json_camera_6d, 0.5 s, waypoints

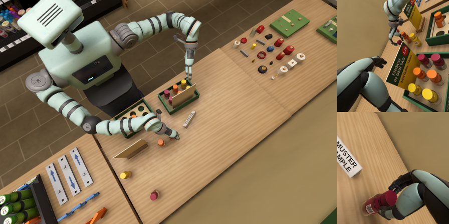R 21 129 859, 7 32 95, 90 38 -19, 37, tips 13 14 104, 18 64 105, 3 64 105. L 105 -236 828, 6 32 95, 0 -95 32, 81, tips 13 31 89, 18 -110 90, 3 -111 91. Base. Camera 956, -6 -32 -95
{"right": {"position": [0.021, 0.129, 0.859], "rotation": [0.420, -0.869, 0.262, 0.905, 0.380, -0.191], "gripper": 0.037, "thumb": [0.013, 0.014, 0.104], "index": [0.018, 0.064, 0.105], "middle": [0.003, 0.064, 0.105]}, "left": {"position": [0.105, -0.236, 0.828], "rotation": [-0.998, 0.017, 0.056, 0.002, -0.948, 0.320], "gripper": 0.081, "thumb": [0.013, 0.031, 0.089], "index": [0.018, -0.110, 0.090], "middle": [0.003, -0.111, 0.091]}, "base": [0.000, 0.000, 0.000]}

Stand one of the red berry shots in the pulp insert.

{"right": {"position": [0.021, 0.129, 0.859], "rotation": [0.420, -0.869, 0.262, 0.905, 0.380, -0.191], "gripper": 0.011, "thumb": [0.013, 0.021, 0.104], "index": [0.018, 0.054, 0.105], "middle": [0.003, 0.055, 0.105]}, "left": {"position": [0.105, -0.236, 0.828], "rotation": [-0.998, 0.017, 0.056, 0.001, -0.948, 0.320], "gripper": 0.081, "thumb": [0.013, 0.031, 0.089], "index": [0.018, -0.110, 0.090], "middle": [0.003, -0.111, 0.091]}, "base": [0.000, 0.000, 0.000]}
